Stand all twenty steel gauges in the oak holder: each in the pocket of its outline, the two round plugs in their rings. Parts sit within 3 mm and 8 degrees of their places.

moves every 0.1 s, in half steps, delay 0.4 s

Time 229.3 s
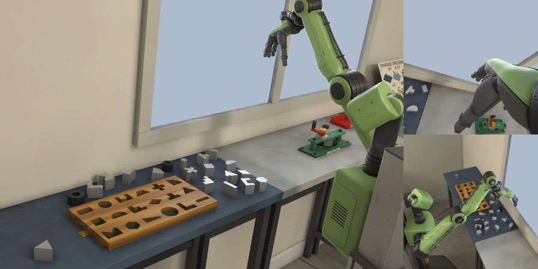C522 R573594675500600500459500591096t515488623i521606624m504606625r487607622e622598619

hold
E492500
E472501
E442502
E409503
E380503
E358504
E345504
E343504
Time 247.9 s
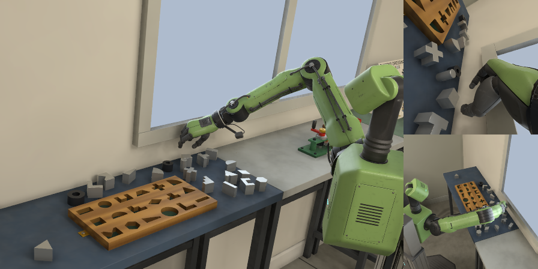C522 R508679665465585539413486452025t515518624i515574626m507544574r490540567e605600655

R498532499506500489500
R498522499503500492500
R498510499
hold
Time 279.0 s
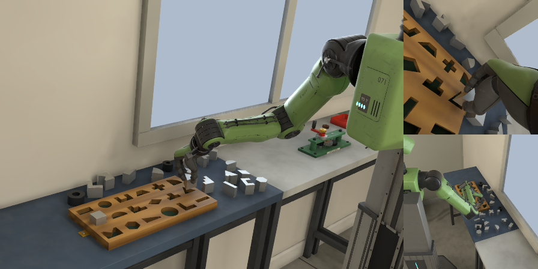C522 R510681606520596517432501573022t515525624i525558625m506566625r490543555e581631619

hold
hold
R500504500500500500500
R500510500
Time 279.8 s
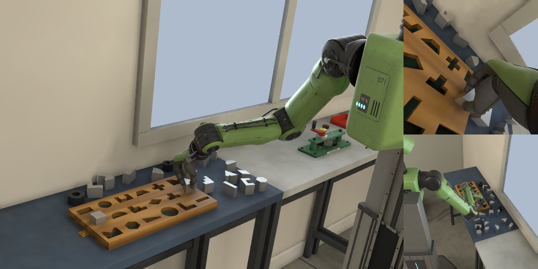C522 R510685606520597515432502573022t515525624i525558625m506566625r490543555e582632618

hold
hold
R502500499t502510498i498494498m500496498
Rt500501500i500499500m500499500
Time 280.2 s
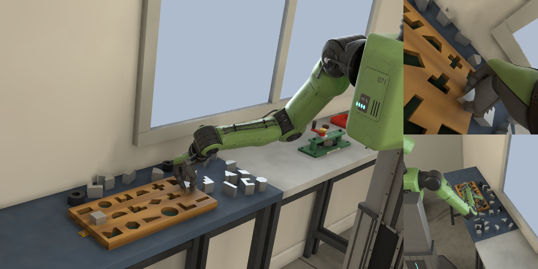C522 R510687606521597515432503573022t515525624i525558625m506566625r490543555e582632617

Rt500498500i500501500m500502500
Rt500497500i500503500m500503500
Rt501497500i500504500m500504500
Rt501493500i500512500m500508500r500499503
Rt501495500i500518499m501509500r500498506
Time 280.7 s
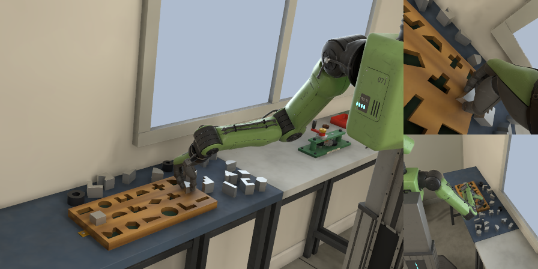C522 R510687606520597514432503573024t514523625i525559626m506567625r490543555e582632618

Rt500497500i499513500m501505500r500497507
Ri499506500m501500500r500498506
Rt500501500i499500500m500498500r500500505
hold
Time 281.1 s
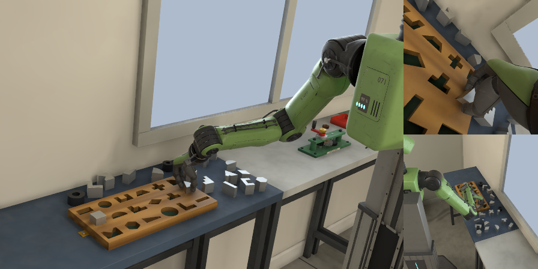C522 R510687606521597514432503573040t515518624i525570625m506575625r490542558e582632618

hold
Rr500500501
hold
R499488498
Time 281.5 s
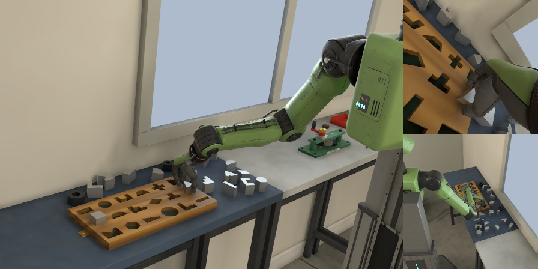C522 R510687606521597514432503573043t515518624i524576625m507575625r490540565e582632618

R499470498504500501500
R493460504505506503500
R483464513504516507500
R472476520503524510500
R467492524499532513500
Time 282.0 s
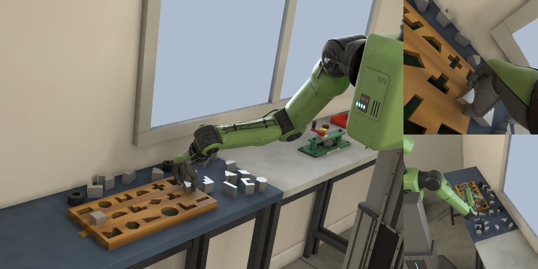C522 R510684606520597516432502573042t515518624i524576625m506575625r490540566e582632618

R464500527499536513500
R464502528499536513500
R466500528499536511500
R467500530499538511500
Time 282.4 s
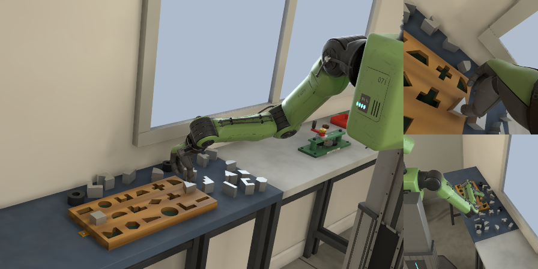C522 R505679610516598514445497584042t515518624i524576625m506575625r490540566e577630618

R469498529499538511500
R473498530501538510500
R477498531501536510500
R480498532503536510500
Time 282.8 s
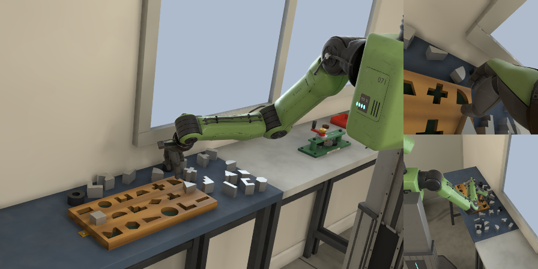C522 R497680615511599509471494595042t515518624i524576625m506575625r490540566e569630614

R484498533502536508500
R488498532502536508500
R492498525502530508500
R495498520502520506500
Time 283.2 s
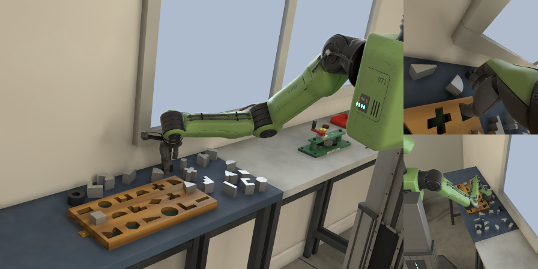C522 R491680622506600507498493600042t515518624i524576625m506575625r490540566e561628610

R497498513501512504500
hold
R502498499500502500500
R502498499
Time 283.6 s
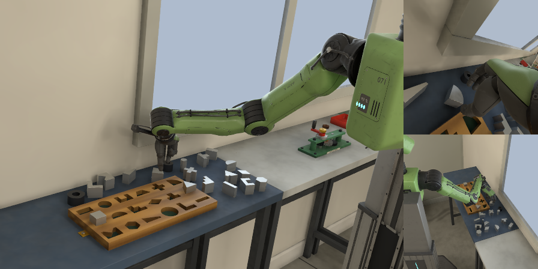C522 R489680627503600508520492598042t515518624i524576625m506575625r490540566e556626608

hold
R496504501t500499500i500501500m500501500
R490510503496502501500
R486520504
R485528504494502502500m500501500
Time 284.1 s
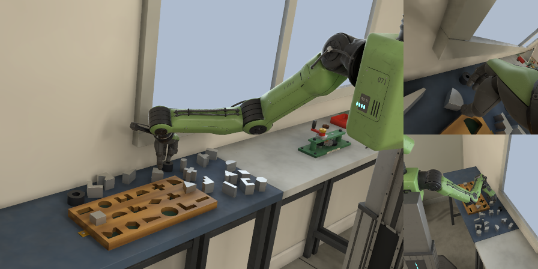C522 R489680628503600508523492597042t515518624i524576625m506575625r490540566e555625608

R486532504495500504500
R492530502497500503500
R498524501496500501500
R500516500
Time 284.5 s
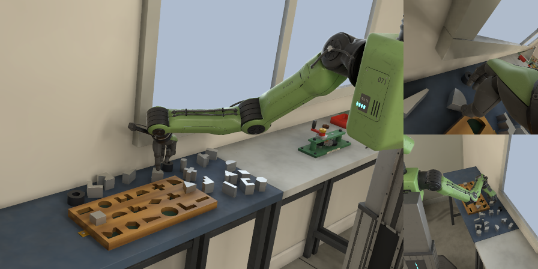C522 R487683629502600505524494597044t515517624i524577625m506576625r490540566e553625605

R502510499
hold
hold
R500500500
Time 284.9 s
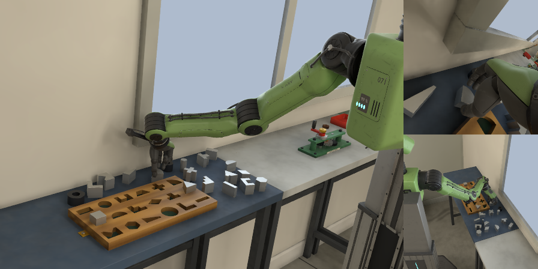C522 R485688629501600502524498597044t515517624i524577625m506577625r490540566e551625603

hold
Rt500505500i500495500m500495500
hold
Rt500505500m500495500
Rt500504500i500496500m500495500
Rt500504500i500496500m500495500
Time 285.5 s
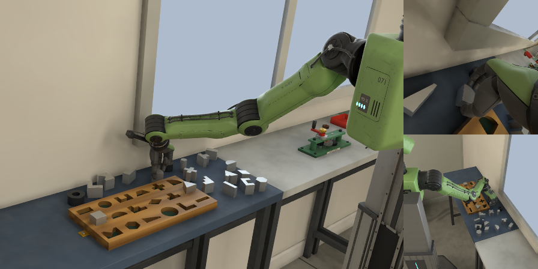C522 R486689629501600502524498597044t515517624i524577625m506577625r490540566e552625603

Rt500499500i500496500m500495500
Ri500501500m500495500
Rm500495500
Rm500495500
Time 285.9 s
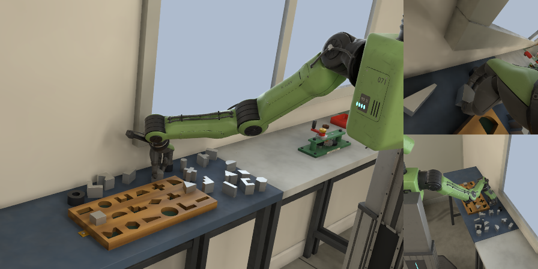C522 R486689629501600502524498597033t515523625i524571625m506570625r490540566e552625603

Rm500494500
Rt501509498i499496499m500497498r500500499
Rt501516497i499493499m500495497r500500497
hold
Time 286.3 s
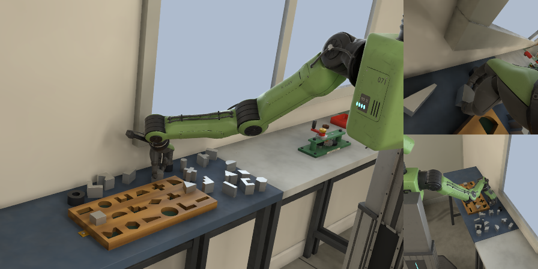C522 R486689629501600502524498597031t515521625i524571625m506564626r490540566e552625603

Rt500515497i500494499m499493497r500500497
Rt501516496i499492498m499491496r500500497
Rt501519495i499491498m499490496
Rr500500497
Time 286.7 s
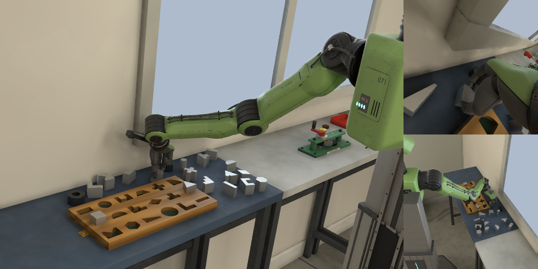C522 R486690629501600502524498597027t515524624i523569625m507563625r490540564e552625603

Rt501520495i499490498r500501497
hold
R500494500r500501497
R500482500e502484501
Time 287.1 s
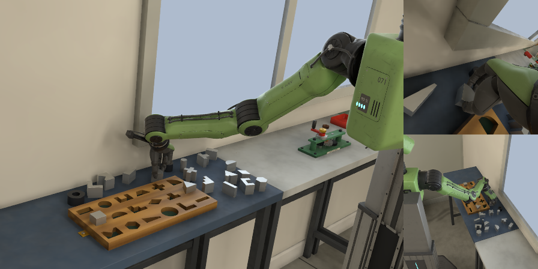C522 R486690629501600502524498597026t515524624i523569625m506562625r490540561e552625603

R500464500t502521494i499489497m500490496r500501498e501466502
R499448498t502524493i498488497m500488496e501456502
R501442498t502526492i498486496m500487495r500501499e501456504
R502444499t502528491m499487494e501454504
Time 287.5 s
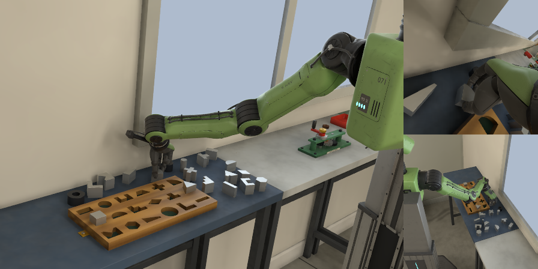C522 R486689629502600502524498597026t515525624i524569625m506562625r490542557e552624603

R500454500e500454500
R500470500e499460498
hold
hold
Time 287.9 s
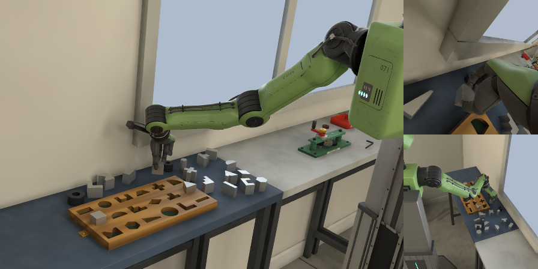C522 R486679629501600503524497597025t515525624i524568625m506562625r490543556e552614604

R499498498
hold
hold
R501498498501494502500
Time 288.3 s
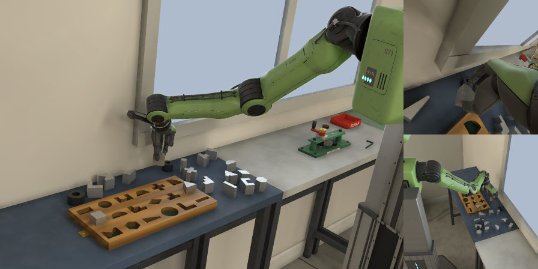C522 R486674629501600502524498597025t515525624i524569625m505561625r490543556e552609603

R505498495501488502500
R509500494502482501500
R509500494502476501500
R510502491502470501500
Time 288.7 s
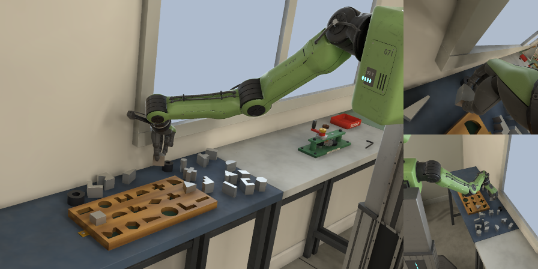C522 R485674629501600502524498597025t515525624i524569625m505561625r490543556e552610604

R513500488502466501500
R517498485502466501500
R518498483502466501500
R522498482502466501500
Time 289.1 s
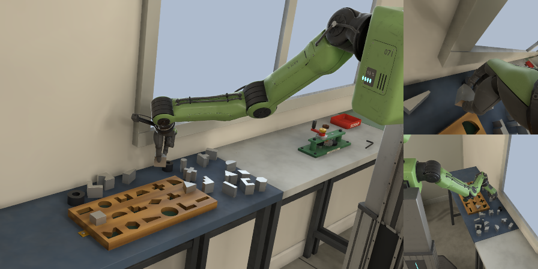C522 R487674628500600504509496600025t515525624i524569625m505561625r490543556e559612608

R523498479502466501500i498485496m500488495
R527498478502466499500
R529498478502466499500
R529498476502468499500
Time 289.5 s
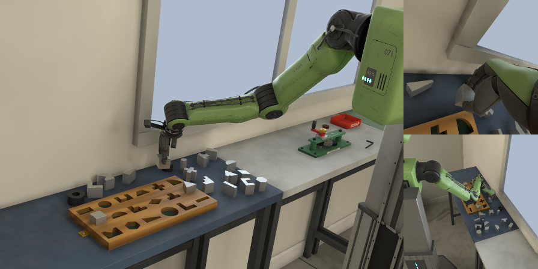C522 R490675626498600506487494599025t515525624i524569625m505561625r490543556e566614612

R527496478501472498500
R522496482499480498500
R515498486500486500500
R508498492500492500500
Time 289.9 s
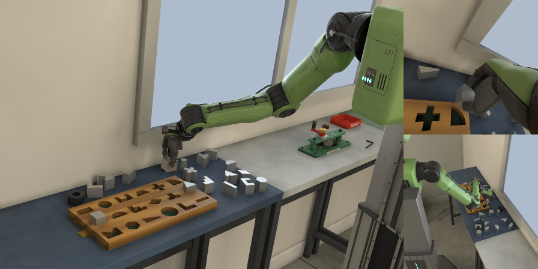C522 R496674621496600507460492591025t514525624i523568625m505562625r490543556e578613621

hold
hold
hold
hold
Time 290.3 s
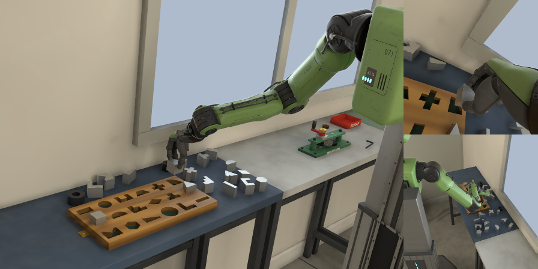C522 R500674618496600507447492585025t514525624i523568625m505562625r490543556e582611624

R501498496
hold
hold
R501498498500500500500
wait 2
R499508498498502499500
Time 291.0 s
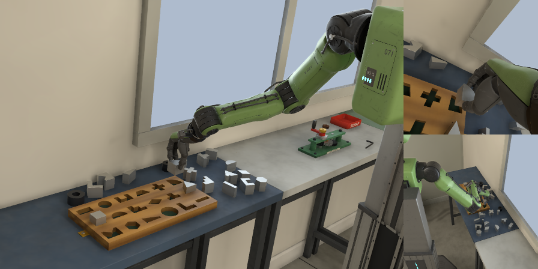C522 R500674618496600507447492584025t514525624i523568625m505562625r490543556e582611624

R500518500497504497500
R500528500495502497500
R498530501495500497500
R500526500
R500518500496500499500
R502516499
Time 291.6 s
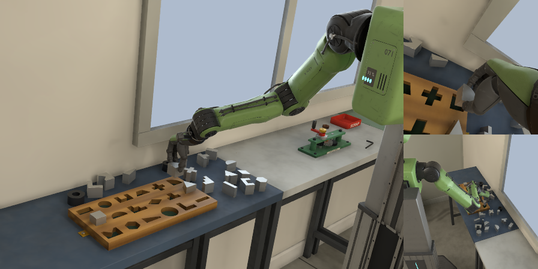C522 R500678618498600505448494585025t514525624i523568625m505562625r490543556e582613622

R500514500
R500508500
hold
R501498498500500500500
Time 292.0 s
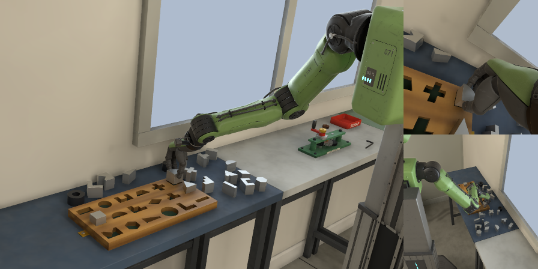C522 R500683618499600503448497585025t514525624i523568625m505562625r490543556e582615620

Ri498484495m500489496
hold
R499502498
R499508498498500501500
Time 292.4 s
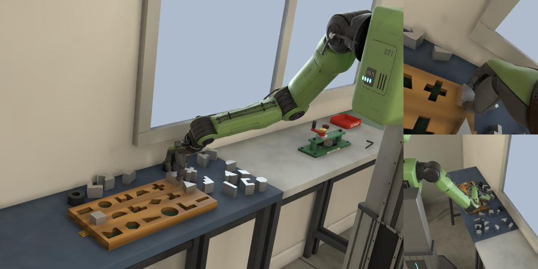C522 R500685618499600502448497585025t514525624i523568625m505562625r490543556e582615619

R499510498
R499508498
R499502498499500498500
hold
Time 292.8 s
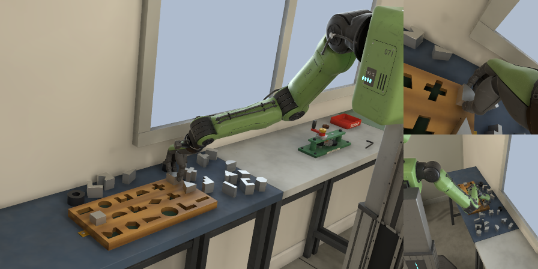C522 R500685618499600502448498585025t514525624i523568625m505562626r490543556e582615619

hold
hold
hold
R501502498t501514497i499492498m500494498
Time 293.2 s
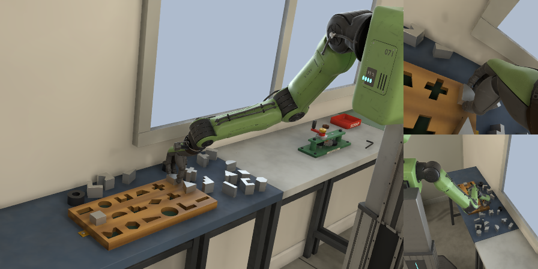C522 R500687618500600502448499585025t514525624i523568625m505562626r490543556e581616618

Rt499500500i500499500m500499500
Rt500499500i500502500m500502500
Rt500498500i500503500m500503500
Rt500497500i500504500m500504500
Rt500493500i500507500m500512500r500499502
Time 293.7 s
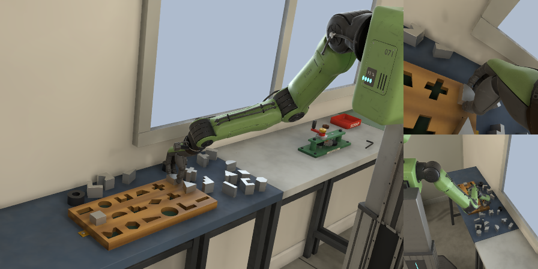C522 R500687618500600501448499585026t514524625i523569625m505562626r490543556e581616618

R500500500i500507500m500514499r500499505
Rt501496500i500503500m501510500r500499505
Rm501503500r500499505
Rt501500500r500499505
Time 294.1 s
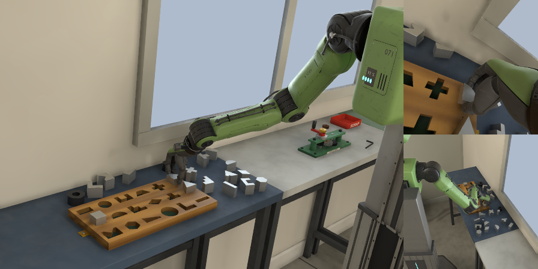C522 R500687618500600501448499585035t514520625i523574626m505568626r490543556e581616618

Rr500499505
hold
hold
hold
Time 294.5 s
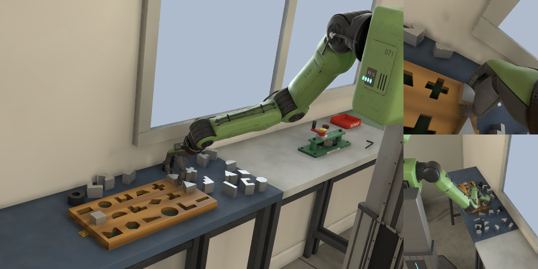C522 R500687618500600501448499585046t515516625i523577626m506577626r490541562e581616618

R500492500501500502500
R499478498502500501500
R499468498504500501500
R499466498504500501500
R499474498502500501500
